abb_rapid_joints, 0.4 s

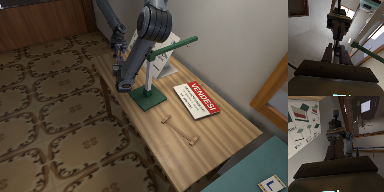R joints -37 44 -66 73 12 72 1, -94 -145 207, 38 92 3, -91 37 16, 6. L joints -13 16 -65 69 -58 36 -29, -78 -122 242, -33 -92 23, 92 -37 -15, 25. Torso joints 630. Base. Camera -431 -896 790, 38 56 -74, 84 -53 3
T_ROB_R: MoveAbsJ [-37.1,43.8,-66.1,73.0,11.6,72.4,0.9], vmax, fine, tool0;
T_ROB_R: g_MoveTo 5.7;
T_ROB_L: MoveAbsJ [-12.6,15.7,-65.4,68.7,-58.3,35.8,-29.1], vmax, fine, tool0;
T_ROB_L: g_MoveTo 25.0;
Set_torso [629.9];
Set_base [0.0,0.0,0.0];

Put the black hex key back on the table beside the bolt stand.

T_ROB_R: g_MoveTo 27.8;
T_ROB_L: g_MoveTo 0.0;
Set_base [-0.2,0.1,0.0];
